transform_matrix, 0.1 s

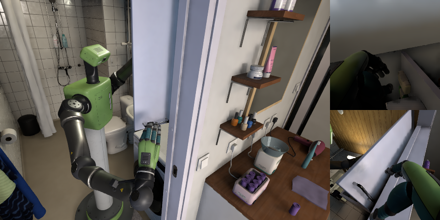R 539 -382 1279, -4 99 -12, -11 11 99, 96, tips 15 -12 123, 21 102 125, 4 106 125, -12 107 121, -28 104 102. L 639 27 1585, 74 41 -53, -53 84 -10, 23, tips 15 -28 124, 21 -66 125, 4 -66 125, -12 -67 122, -28 -68 109. Camera 694 -925 1695, -17 87 -46, 97 22 6
right matrix: -0.992 -0.115 -0.045 0.539 -0.058 0.115 0.992 -0.382 -0.108 0.987 -0.120 1.279; gripper: 0.096; thumb: 0.015 -0.012 0.123; index: 0.021 0.102 0.125; middle: 0.004 0.106 0.125; ring: -0.012 0.107 0.121; little: -0.028 0.104 0.102
left matrix: -0.407 -0.529 0.745 0.639 -0.353 0.843 0.406 0.027 -0.842 -0.098 -0.530 1.585; gripper: 0.023; thumb: 0.015 -0.028 0.124; index: 0.021 -0.066 0.125; middle: 0.004 -0.066 0.125; ring: -0.012 -0.067 0.122; little: -0.028 -0.068 0.109

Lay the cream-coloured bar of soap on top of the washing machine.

right matrix: -0.992 -0.114 -0.045 0.539 -0.058 0.114 0.992 -0.382 -0.108 0.987 -0.120 1.279; thumb: 0.015 -0.013 0.122; index: 0.021 0.106 0.124; little: -0.029 0.105 0.102
left matrix: -0.416 -0.575 0.705 0.658 -0.333 0.817 0.470 0.037 -0.846 -0.040 -0.532 1.578; gripper: 0.022; middle: 0.004 -0.065 0.125
